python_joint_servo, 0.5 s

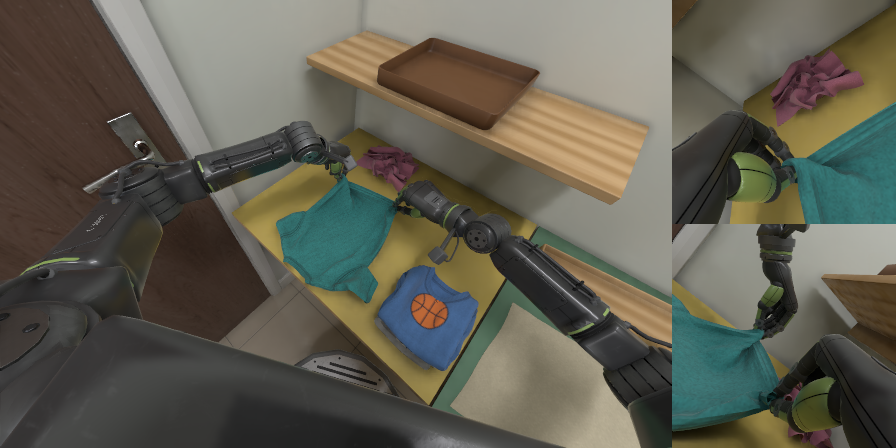R joints 37 38 -56 97 65 -19 -21, 533 -33 92, 40 42 -81, 44 69 57, 0, tips 13 37 125, 17 51 126, 6 45 63, -10 43 56, -22 42 51. L joints 61 37 -70 88 44 -55 38, 598 139 91, 7 -3 -100, -95 30 -8, 0, tips 18 -46 123, 21 -61 125, 3 -49 126, -13 -50 122, -28 -51 110. Torso joints 384. Base. Head 14 55. Camera 92 18 602, 55 14 -82, 25 -97 0
right.servo_j([0.652, 0.656, -0.982, 1.697, 1.142, -0.332, -0.364])
right.gripper.move(0.000)
right.move_thumb(0.013, 0.037, 0.125)
right.move_index(0.017, 0.051, 0.126)
right.move_middle(0.006, 0.045, 0.063)
right.move_ring(-0.010, 0.043, 0.056)
right.move_little(-0.022, 0.042, 0.051)
left.servo_j([1.073, 0.642, -1.230, 1.543, 0.769, -0.968, 0.656])
left.gripper.move(0.000)
left.move_thumb(0.018, -0.046, 0.123)
left.move_index(0.021, -0.061, 0.125)
left.move_middle(0.003, -0.049, 0.126)
left.move_ring(-0.013, -0.050, 0.122)
left.move_little(-0.028, -0.051, 0.110)
torso.move(0.384)
base.move(0.000, 0.000, 0.000)
head.move(0.252, 0.961)

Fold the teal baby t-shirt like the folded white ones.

right.servo_j([0.697, 0.618, -1.016, 1.478, 1.751, -0.336, -0.967])
right.move_thumb(0.017, 0.057, 0.117)
right.move_index(0.020, 0.031, 0.117)
right.move_little(-0.021, 0.041, 0.051)
left.servo_j([1.073, 0.554, -1.253, 1.348, 0.854, -0.879, 0.489])
left.move_thumb(0.017, -0.059, 0.117)
left.move_index(0.020, -0.054, 0.122)
left.move_middle(0.004, -0.043, 0.123)
left.move_little(-0.028, -0.052, 0.110)
head.move(0.251, 0.959)
